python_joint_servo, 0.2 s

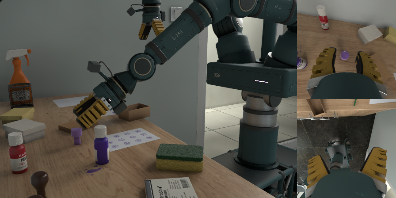R joints -15 16 -14 118 -22 49 17, 465 -205 253, 0 0 -100, 0 -100 0, 87. L joints -9 78 -10 53 -28 -3 20, 853 40 72, 78 -22 -58, -22 -97 7, 48. Torso joints 116. Camera 1072 672 268, -54 -81 -23, -83 56 -2
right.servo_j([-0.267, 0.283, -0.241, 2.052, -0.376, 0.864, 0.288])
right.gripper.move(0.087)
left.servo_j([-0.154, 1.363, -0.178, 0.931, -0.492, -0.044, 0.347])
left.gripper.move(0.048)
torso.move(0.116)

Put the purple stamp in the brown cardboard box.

right.servo_j([-0.267, 0.284, -0.241, 2.050, -0.376, 0.864, 0.288])
left.servo_j([-0.131, 1.396, -0.138, 0.864, -0.512, -0.008, 0.331])
left.gripper.move(0.039)
